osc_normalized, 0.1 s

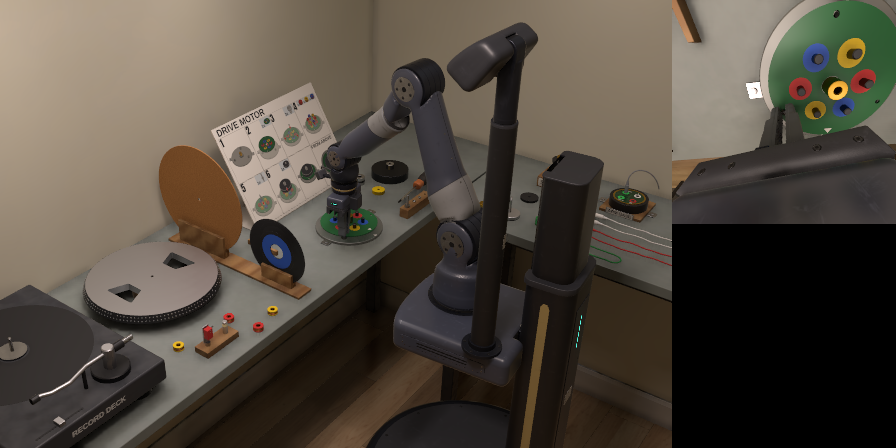R 443 -74 33, 0 1 -100, 9 -100 -1, 8. Base. Camera -624 1637 1261, 46 -72 -51, -84 -54 0

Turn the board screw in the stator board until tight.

[0.000, -0.003, 0.001, -0.009, 0.003, 0.120, 0.58, 0.000, 0.000, 0.000]
